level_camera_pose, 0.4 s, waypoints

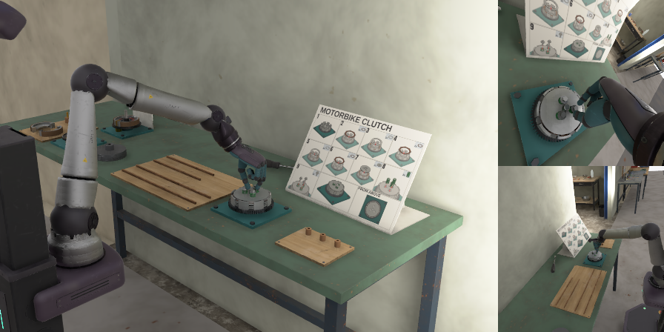R 12 701 1674, 0 100 0, 100 0 -8, 4, tips 15 33 124, 15 61 126, 7 44 73, -10 41 63, -22 39 59. Base. Camera 787, 0 36 93, 100 0 0
R503675668500600500600500492004t500500500i500500500m500500500r500500500l500500500 B500500500

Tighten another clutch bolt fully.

R503671668500600500589500546004m499500501r500500503l500500501
